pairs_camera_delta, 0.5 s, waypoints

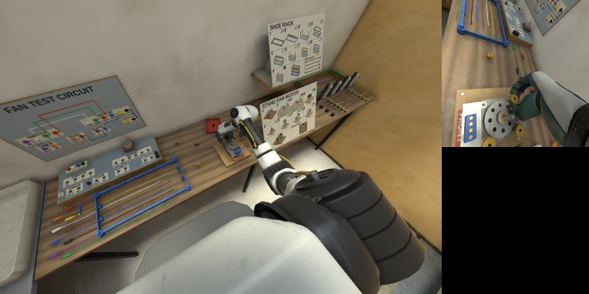R 22 -37 832, 1 57 82, -99 -8 8, 21, tips 14 30 124, 25 66 125, 6 65 124, -9 41 58, -22 40 52. Base. Head -29 55. Camera 1553, 0 -57 -82

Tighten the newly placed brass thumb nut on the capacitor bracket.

position x=-1 y=-2 z=+0 rotation rx=-0.7 ry=-30.9 rz=-42.5 grip=+3 thumb thumb_x=+0 thumb_y=-2 thumb_z=+1 index index_x=+0 index_y=-1 index_z=+0 middle middle_x=+0 middle_y=+1 middle_z=+1 ring ring_x=-1 ring_y=-1 ring_z=+6 little little_x=+1 little_y=-2 little_z=+4 | base forward=+0 left=+0 turn_left=+0.0
